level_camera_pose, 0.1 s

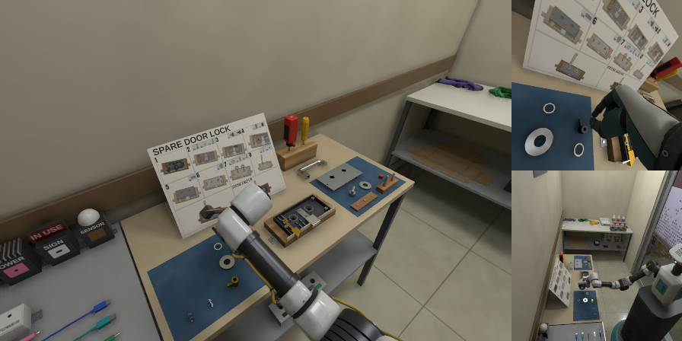R -48 580 484, 1 100 0, -16 0 99, 0, tips 16 39 123, 17 54 123, 6 44 73, -10 40 65, -22 39 58. Base. Camera 1452, -2 61 79, 100 3 0
R488645371501600500484500599000t500500500i500500500m500500500r500500500l500500500 B500500500

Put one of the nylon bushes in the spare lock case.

R475647368500600500457500590004t499494502i498506502m500500501r500500501l500500501
